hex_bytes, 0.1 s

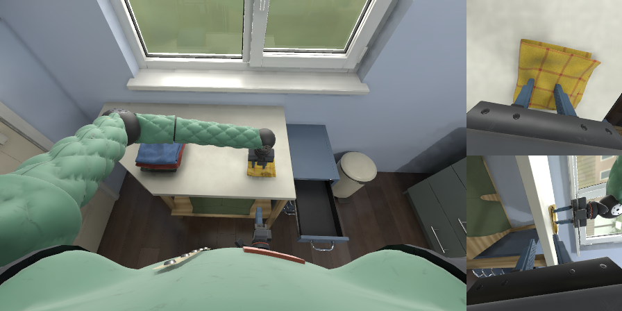R 106 850 251, 3 18 98, 1 -98 17, 35. L 121 842 477, 0 100 0, 100 0 -6, 40. Base. Head 0 57. Camera 1638, 0 84 54, 100 0 0

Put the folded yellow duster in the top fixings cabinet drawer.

800800800800800800AEE7CA802800800800800A2C800800800800800
